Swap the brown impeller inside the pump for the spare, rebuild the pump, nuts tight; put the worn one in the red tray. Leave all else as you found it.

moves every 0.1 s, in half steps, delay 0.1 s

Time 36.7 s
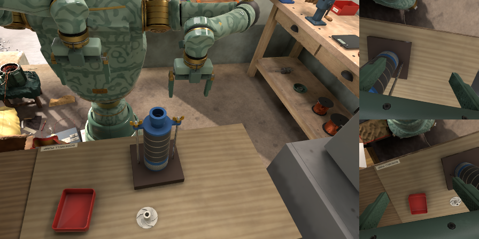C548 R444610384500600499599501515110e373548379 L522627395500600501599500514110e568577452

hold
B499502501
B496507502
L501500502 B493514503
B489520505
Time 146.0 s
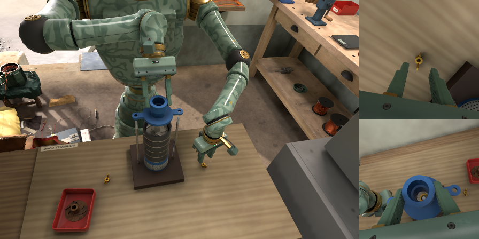C548 R498612364516570431403500477050e418581394 L542680368500600500416500446036e569615435

R498530501
R499528503
R499524503
R499520503
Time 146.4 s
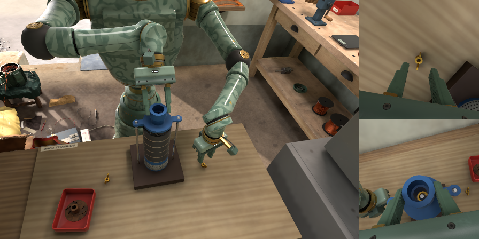C548 R498619364516570431403500477050e418585393 L542680368500600500416500446036e569615435

R498518504
R498510504
hold
hold
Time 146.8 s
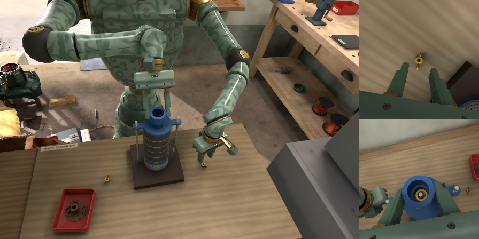C548 R498621364516570430403500477050e418587393 L542680368500600500416500446036e569615435

R501502502502500499522
hold
R499502503500500500500
hold
R498496504
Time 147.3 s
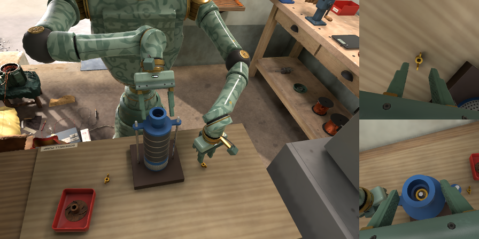C548 R498622364516570431403500477072e418587393 L542680368500600500416500446036e569615435

R495478521
R488460539
R478450546503500501500
R465454541506502501464
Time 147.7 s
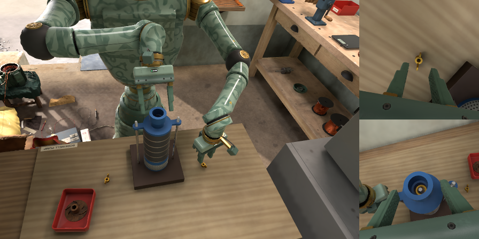C548 R497618368516570431403500477072e417584393 L542680368500600500416500446036e569615435

R440470522511506502500e456474503
R416488501518508505500e430486504
R401512485523510506500e417504506
R397530476528514505500
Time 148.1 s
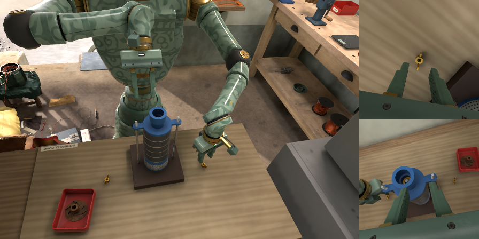C548 R483612373512577437402500481036e403578395 L542680368500600500416500446036e569614435

R405556470531516506500
R418574464532516505500
R438586462531514503500
R453594462530514501500
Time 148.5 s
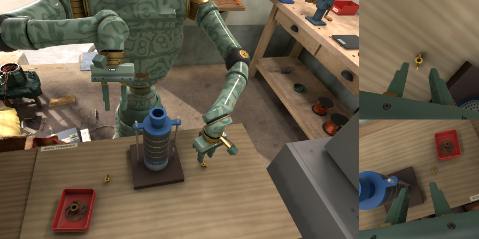C548 R464625366504590456400500492036e389587396 L542680368500600500416500446036e569615435

R464598461528514503500
R474602462527512501500
R484604462526512499500
R491606462525512498500
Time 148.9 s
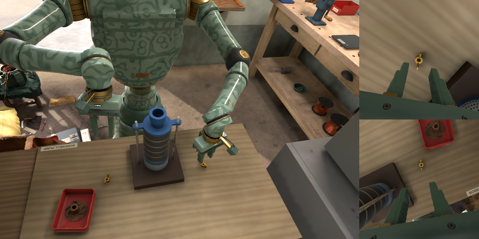C548 R457644358500596473400500501036e389596397 L542680368500600500416500446036e569614435

R496604462523512499500
R501602463521510498500
R505596468518508498500
R505582472516508499500
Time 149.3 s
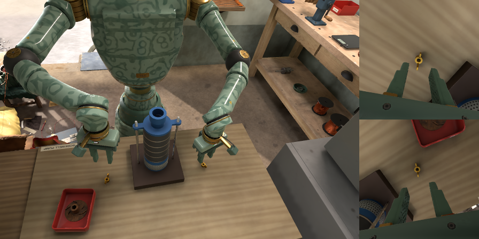C548 R455667350499600492400500509036e397608396 L542680368500600500416500446036e569614435

R505548482509506499500
R504514495
hold
hold
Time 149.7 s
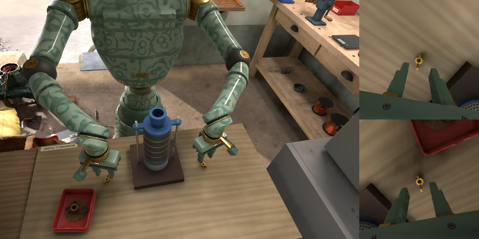C548 R456679346500600500401500513036e405614397 L542680368500600500416500446036e569614435

hold
hold
R502498499
hold
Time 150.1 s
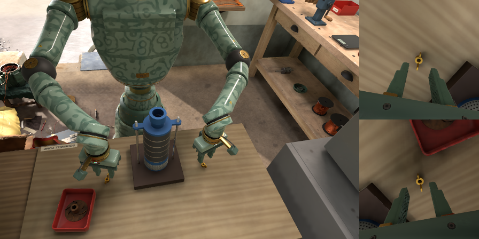C548 R456678346500600500401500513036e405614397 L542680368500600500416500446036e569614435

R502498499
hold
hold
hold
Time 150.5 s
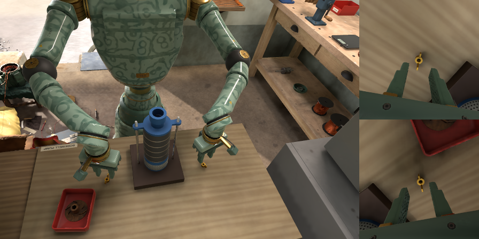C548 R456678346500600500401500513036e406614397 L542680368500600500416500446036e569614435

R498526504 L502526499500496500500
R496552505 L503554498500494500500
R498556504 L503558498500496500500
R501540502 L502542499
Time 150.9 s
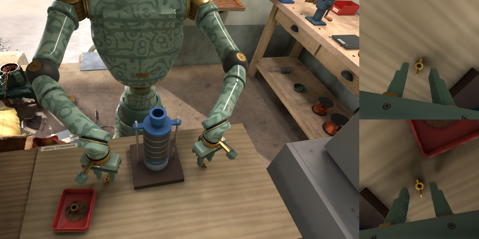C548 R456687346500600500401500513036e407618398 L543689367500600500417500444036e566619435

R499522503 L501522502
L499506503
hold
hold
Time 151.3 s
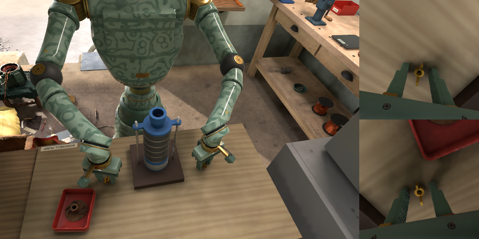C548 R456689346500600500401500513036e408619399 L543692368500600500417500444036e565620435

R500498500500500500464 L500498500500500500464
hold
L498498501
hold
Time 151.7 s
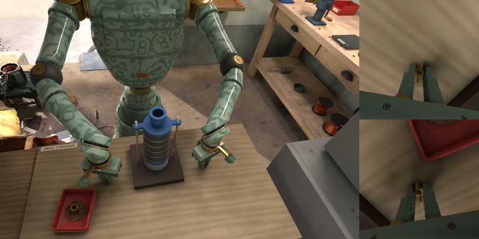C548 R456689346500600500401500513015e408619398 L543692368500600500417500444015e565620435

R501494502 L501494502
R501472502 L499470503
R501444502500502500500 L497442502500496500500
R502422503502508499500 L492420503500486500500
R507410507502514499500 L486410505500478500500
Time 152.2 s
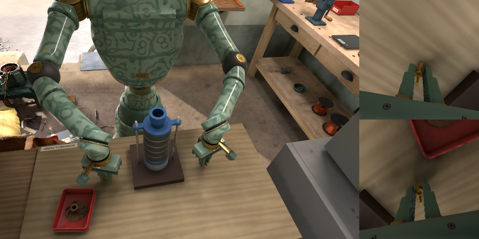C548 R456681346500600499401500515015e405615397 L543684368500600500419500442015e568615435

R514402510500524500500 L481414503500470500500
R521398513501532502500 L478422503501464502500
R522398514503536501500e503434486 L476430504501462502500
R525396515503538501500 L475430502501460502500
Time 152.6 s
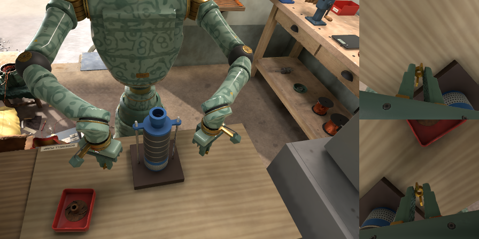C548 R459664348500600499405500530015e403607395 L539668368500600499432500427015e570609434

R526398516500538500500 L473430504500460500500
R527402518500538500500 L473430504500462500500
R528406520503538501500 L475432505500462500500
R531406520503538501500 L473430504501460502500
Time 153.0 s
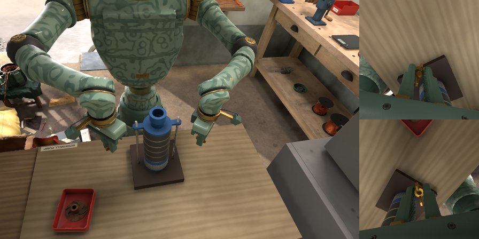C548 R465640352500600499419500559015e406589393 L533651368500600499459500409015e569597431

R533410521500536500500 L473434504501460502500
R537412523500536500500 L471432503500460500500
R540420526500538500500 L471432503500462500500
R545424527500538500500 L471432503500460500500
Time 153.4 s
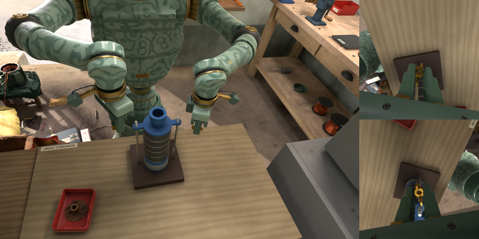C548 R473621356500600500438500578015e413575395 L527637368500600500487500401015e566586430

R547440531500532500500 L469434504501460502500
R543458529500526500500 L469436504501462502500
R527480518502516499500 L466438504500462500500
R509494506 L463440503500462500500
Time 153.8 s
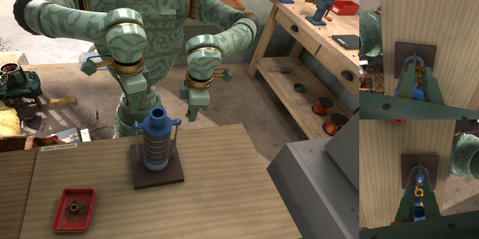C548 R482609362500600499457500590015e420567397 L521623369500600500516500401015e560575429

R500500500500500500500 L461444503500464500500
L463454503500468500500
L478472503500480500500
L492490503
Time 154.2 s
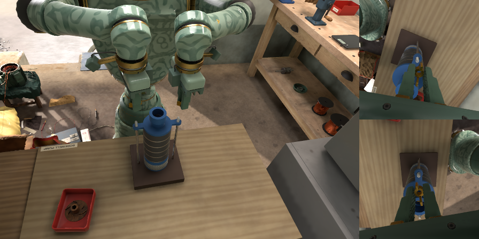C548 R482609362500600500458500591015e421567397 L513612369500600500541500409015e554567428

hold
hold
R498498501
hold
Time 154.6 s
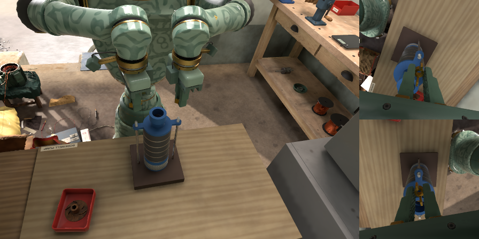C548 R482609362500600500458500591015e420567397 L513612369500600501542500409015e554567428

R497498502
L498500501
L498500501
R499498503
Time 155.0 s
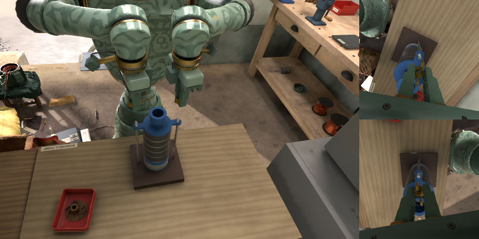C548 R482609362500600500458500591015e420567397 L512612369500600501541500409015e554567428

hold
hold
R500530500 L501530502
R500560500 L500560500
R500566500 L501566497
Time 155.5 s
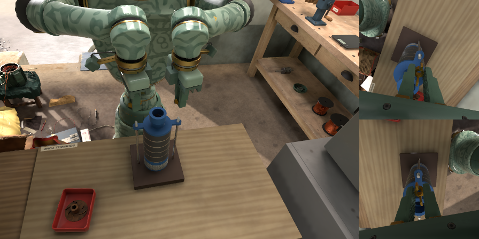C548 R482611362500600500458500591015e420568397 L513614369500600500541500409015e555568428

R499552498 L502552499498498501500
R498538501 L501538502
R499528503 L499526503
R499524503 L498522501
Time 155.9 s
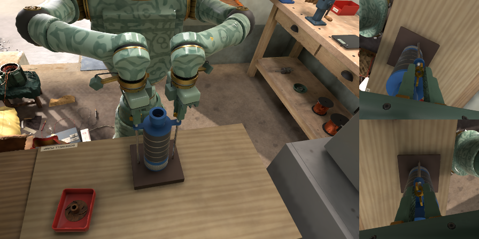C548 R482624362500600500458500591015e418575395 L513626369500600500542500409015e557575427

R499522503502502499500 L500522500500504500500
R498514501500516500500 L498514501500516500500
R499504503500530500500 L498506501500530500500
R499502503500536500500 L500506500500536500500
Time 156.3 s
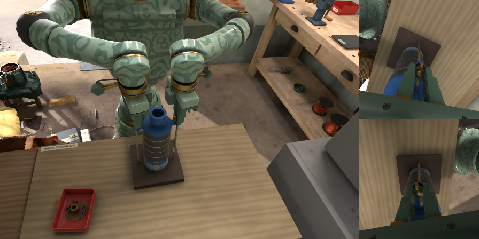C548 R482628362500600499465501594015e417577394 L513630369500600500535500406015e558578427

R499502503501536502500 L500506500500538500500
R499502503503538501500 L500506500500538500500
R499502503502536499500 L500506500502536499500
R499502503500522500500 L500506500502522499500
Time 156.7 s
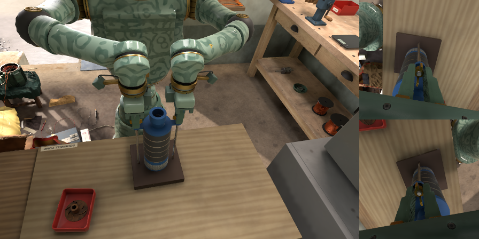C548 R482628362500600500492500600015e417575395 L513630369500600500508500400015e558580426

R499502503501508502500
L498506501499502498500
hold
hold
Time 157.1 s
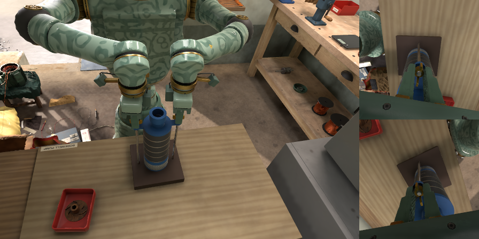C548 R482628362500600499498501600015e417574395 L513630369500600500502500400015e558581426

R499502503502500499521 L498506501500500500521
hold
R499502503501500502500
hold
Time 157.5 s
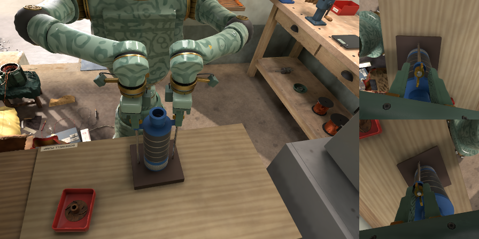C548 R482628362501600500498500600015e417575395 L513631369500600500502500400036e558581426

hold
hold
R498496501 L500496500
R501480502 L501480502
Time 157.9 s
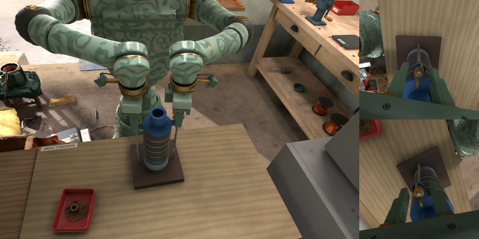C548 R482628362500600500498500600036e417575395 L513631369500600500502500400036e558581426

R501462502500498500500 L499462503
R500456510500488500500 L500456510500490500500
R498464518500478500464 L498464518500478500464
R499482527499474498500 L500484529500472500500
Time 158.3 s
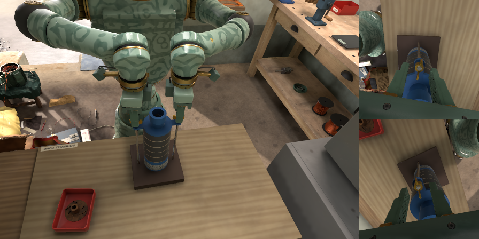C548 R482622363500600500494500600036e418571396 L513624370500600500505500400036e558577427

R500498532500474500500 L499500534500474500500
R499510523500484500500 L499510523500484500500
R500516510e494502499 L501516509
R499522503 L498522501
